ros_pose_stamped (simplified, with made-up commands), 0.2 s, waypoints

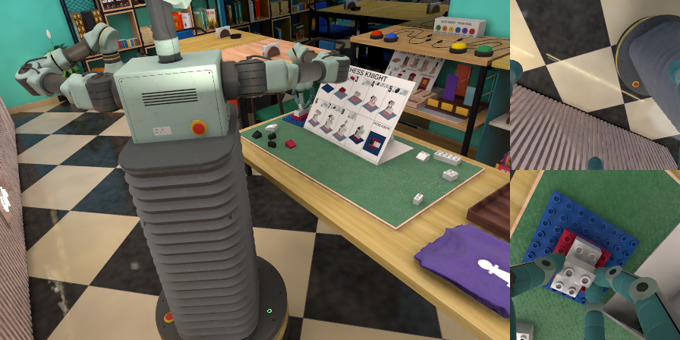R 543 -427 79, 8 -11 -99, -78 -63 0, 17, tips 0 -39 146, 5 2 146, -5 2 146. L 343 294 252, 0 0 -100, 0 -100 0, 142, tips 0 82 147, 71 -41 147, -71 -41 147. Base. Camera -985 -262 702, 85 5 -52, 0 -100 -10
right_pose: {position: {x: 0.5430, y: -0.4269, z: 0.0789}, orientation: {x: 0.900, y: -0.431, z: 0.061, w: 0.030}}
right_gripper: {position: 0.0173}
right_thumb: {thumb_x: 0.0000, thumb_y: -0.0393, thumb_z: 0.1457}
right_index: {index_x: 0.0049, index_y: 0.0021, index_z: 0.1462}
right_middle: {middle_x: -0.0048, middle_y: 0.0021, middle_z: 0.1463}
left_pose: {position: {x: 0.3433, y: 0.2944, z: 0.2521}, orientation: {x: 1.000, y: 0.000, z: -0.001, w: 0.000}}
left_gripper: {position: 0.1421}
left_thumb: {thumb_x: 0.0000, thumb_y: 0.0820, thumb_z: 0.1466}
left_index: {index_x: 0.0711, index_y: -0.0410, index_z: 0.1465}
left_middle: {middle_x: -0.0711, middle_y: -0.0410, middle_z: 0.1465}
base: {forward: 0.0000, left: 0.0000, turn_left: 0.000}

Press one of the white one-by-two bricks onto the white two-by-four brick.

right_pose: {position: {x: 0.5426, y: -0.4271, z: 0.0744}, orientation: {x: 0.898, y: -0.435, z: 0.061, w: 0.030}}
right_gripper: {position: 0.0328}
right_thumb: {thumb_x: 0.0000, thumb_y: -0.0129, thumb_z: 0.1363}
right_index: {index_x: -0.0256, index_y: -0.0146, index_z: 0.1177}
right_middle: {middle_x: 0.0261, middle_y: -0.0146, middle_z: 0.1178}
left_pose: {position: {x: 0.3435, y: 0.2943, z: 0.2521}, orientation: {x: 1.000, y: 0.000, z: -0.001, w: 0.001}}
base: {forward: -0.0001, left: 0.0000, turn_left: 0.000}
